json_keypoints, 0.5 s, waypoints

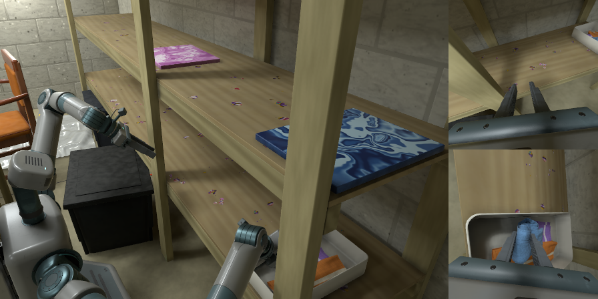R 666 -477 46, 61 13 -78, 77 -29 56, 36. L 510 143 207, 71 -20 -67, -27 -96 0, 34. Base. Camera 66 -1037 878, 49 73 -47, 83 -56 0
{"right": {"points": [592.1, -492.4, 139.4, 644.0, -468.8, 30.1, 687.7, -485.2, 61.9]}, "left": {"points": [424.6, 166.6, 287.7, 502.8, 116.5, 207.0, 517.5, 168.8, 207.1]}, "base": [0.0, 0.0, 0.000]}

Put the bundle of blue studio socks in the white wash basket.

{"right": {"points": [566.3, -492.3, 176.4, 615.0, -467.0, 66.0, 659.5, -483.9, 96.1]}, "left": {"points": [424.5, 166.6, 287.8, 502.7, 116.4, 207.1, 517.5, 168.7, 207.1]}, "base": [-0.1, 0.0, 0.000]}
